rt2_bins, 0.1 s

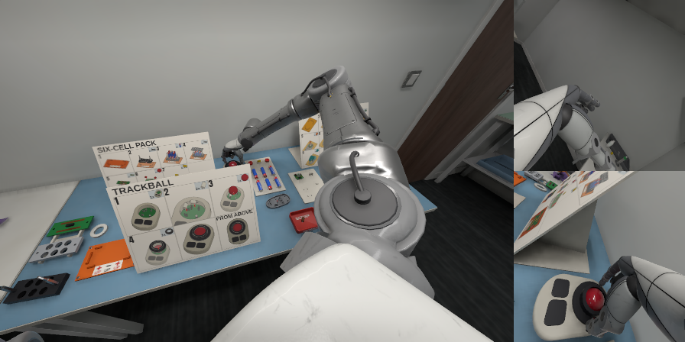R 669 -456 57, 0 0 -100, 89 45 0, 47, tips 12 8 134, 16 94 135, 7 47 80, -11 44 71. L 458 414 513, 90 42 -9, 42 -91 0, 104, tips 9 10 133, 25 -112 135, 6 -113 135, -11 -113 131. Base. Head -46 43. Camera 113 -61 638, 50 -52 -69, -72 -70 0

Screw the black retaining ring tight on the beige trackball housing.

0 128 129 128 129 127 145 140 128 128 128 128 128 128 128 128 128 128 128 128 128 128 128 128 128 128 0 128 128 128 128 128 128 128 128 128 128 128 128 128 128 128 128 128
